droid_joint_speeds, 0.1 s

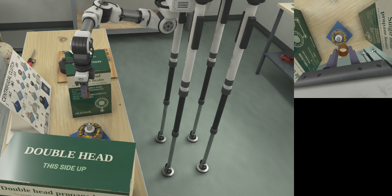R joints -8 105 -93 75 -75 91 89, 657 439 289, 0 0 -100, -10 -99 0, 33. Torso joints 678. Base. Camera 556 1378 1035, -14 -76 -64, -99 13 6

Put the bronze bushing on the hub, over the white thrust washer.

[-0.26, -0.31, -0.23, -0.19, -0.22, -0.24, -0.20, 0.80, 0.000, 0.000, 0.000, 0.00]
